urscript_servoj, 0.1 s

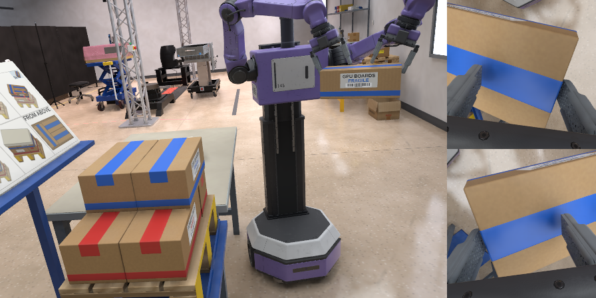R joints 155 8 51 92 -4 -68 102, 463 55 406, 19 29 -94, 49 80 35, 94. L joints 117 35 80 62 0 -136 53, 555 205 405, -19 -30 -93, 49 79 -36, 94. Torso joints 711. Base. Camera 1700 -465 565, -95 7 -32, 10 99 -9
servoj([2.7056, 0.1389, 0.8939, 1.6052, -0.0642, -1.1942, 1.7822]) # right
rq_move(0) # right
servoj([2.0506, 0.6104, 1.4046, 1.0786, -0.0016, -2.3751, 0.9253]) # left
rq_move(0) # left
set_torso([0.711])
set_base([0.000, 0.000, 0.0000])

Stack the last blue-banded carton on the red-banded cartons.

servoj([2.7090, 0.1456, 0.8972, 1.6150, -0.0803, -1.1433, 1.7754]) # right
servoj([2.0475, 0.6135, 1.4118, 1.0938, 0.0286, -2.3638, 0.9285]) # left
set_base([0.003, 0.000, 0.0113])
